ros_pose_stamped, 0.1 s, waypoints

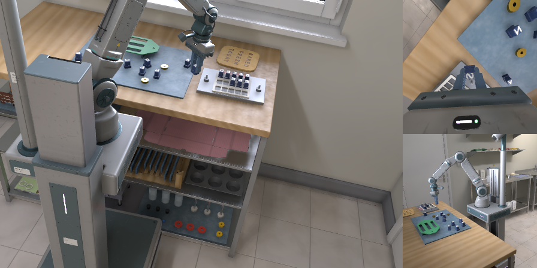R 446 -259 101, -4 4 -100, 64 77 1, 20. Base. Camera -948 -418 971, 76 5 -65, 17 -98 11
pose: {position: {x: 0.4463, y: -0.2590, z: 0.1010}, orientation: {x: -0.342, y: -0.939, z: -0.015, w: 0.024}}
gripper: {position: 0.0198}
base: {forward: 0.0000, left: 0.0000, turn_left: 0.000}

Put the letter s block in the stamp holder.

pose: {position: {x: 0.4537, y: -0.2771, z: 0.1004}, orientation: {x: -0.185, y: -0.982, z: -0.019, w: 0.025}}
gripper: {position: 0.0000}
